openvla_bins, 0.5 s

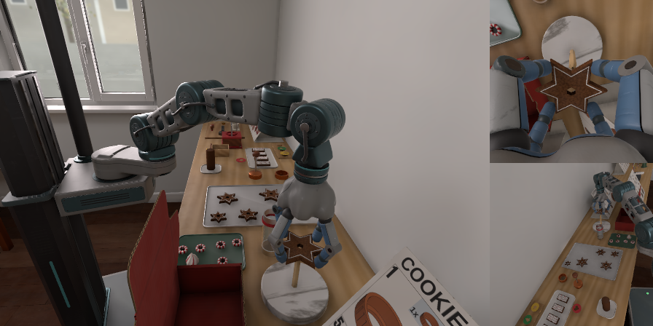R 115 169 519, -2 91 42, 57 35 -74, 79, tips 0 -49 158, 49 0 157, 0 49 157, -50 0 158. Base. Camera 540, 2 -91 -42

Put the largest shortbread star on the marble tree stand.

133 134 151 127 170 147 102 128 128 128 128 128 128 128 128 128 128 128 128 128 128 128
